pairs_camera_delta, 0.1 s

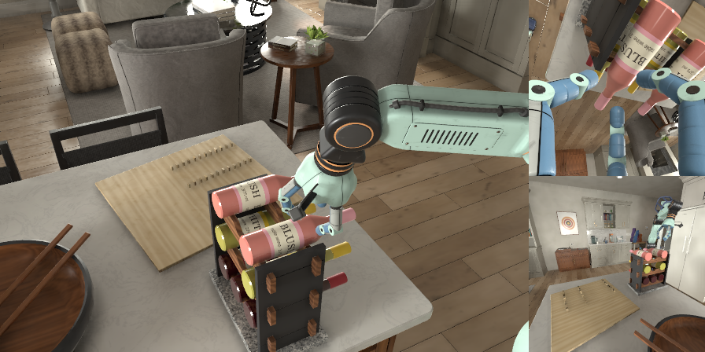R 83 64 838, -12 57 81, -42 -77 48, 46, tips 0 -31 147, 27 16 146, -27 16 146. Base. Camera 954, -2 -80 -60

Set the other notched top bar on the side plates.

position x=+21 y=-17 z=-18 rotation rx=+0.0 ry=+0.3 rz=-0.2 grip=-1 thumb thumb_x=+0 thumb_y=+0 thumb_z=+0 index index_x=+0 index_y=+0 index_z=+0 middle middle_x=+1 middle_y=-1 middle_z=+0 | base forward=+0 left=+0 turn_left=+0.0
